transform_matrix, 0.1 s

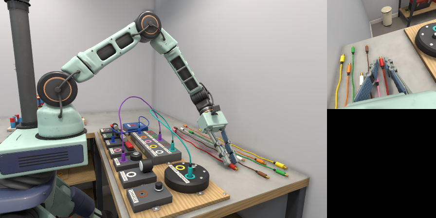R 564 -196 20, 0 -71 -71, -100 0 0, 23. Base. Camera 86 -690 309, 40 90 -17, 92 -40 1
matrix: 0.001 -1.000 0.005 0.564 -0.709 -0.004 -0.705 -0.196 0.705 -0.003 -0.709 0.020; gripper: 0.023
base: 0.000 0.000 0.000

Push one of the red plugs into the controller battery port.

matrix: 0.002 -1.000 0.005 0.563 -0.709 -0.005 -0.705 -0.196 0.705 -0.002 -0.709 0.012
